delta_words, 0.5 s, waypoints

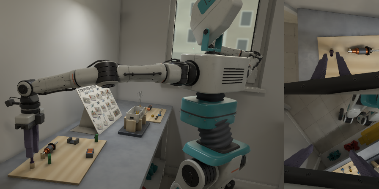R 457 178 1398, 0 100 0, -82 0 -58, 128. L -412 405 732, 0 100 -1, -2 1 100, 30. Base. Camera 486, 1 20 98, 100 -6 0

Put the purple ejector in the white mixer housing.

R right 0 L down 8 tipaway 0 close 30 B500500500
